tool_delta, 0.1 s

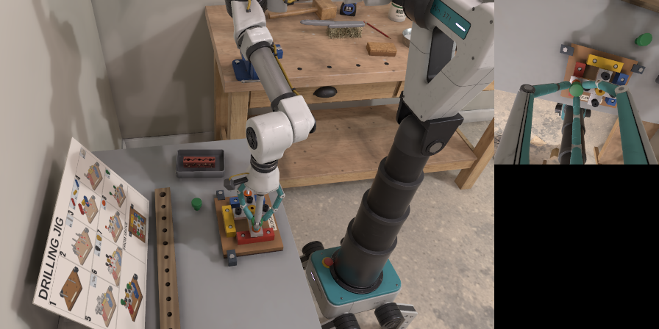R 69 841 625, 0 100 0, 9 0 100, 27, tips 0 -20 200, 17 10 200, -18 10 199. Camera 944, 4 72 70, 100 -5 0

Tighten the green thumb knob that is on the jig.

R500500500500500527478t500513496i485491494m515492494
